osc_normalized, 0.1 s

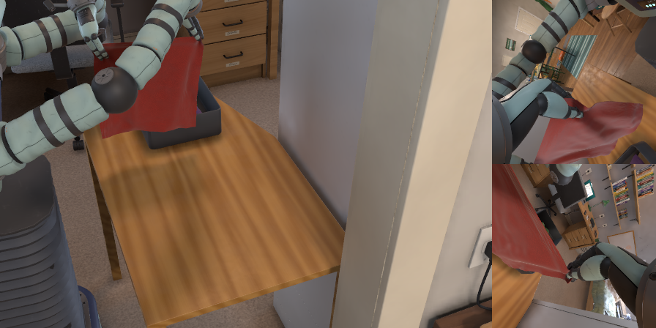R 610 58 1162, 34 1 -94, -1 100 0, 0, tips 12 40 104, 19 42 106, 2 39 105. L 377 61 1148, 31 0 -95, 0 100 0, 0, tips 11 -34 106, 18 -39 105, 4 -40 107. Base. Camera 322 -1300 1877, 23 74 -63, 96 -29 0

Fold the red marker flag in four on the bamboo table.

[0.000, 0.000, 0.000, 0.000, 0.000, 0.000, 1.00, 0.000, 0.000, 0.000, 0.000, 0.000, 0.000, 0.000, 0.000, 0.000, 0.000, 0.000, 0.000, 0.000, 0.000, 0.000, 0.99, 0.000, 0.000, 0.000, 0.000, 0.000, 0.000, 0.000, 0.000, 0.000, -0.100, -0.114, 0.033]
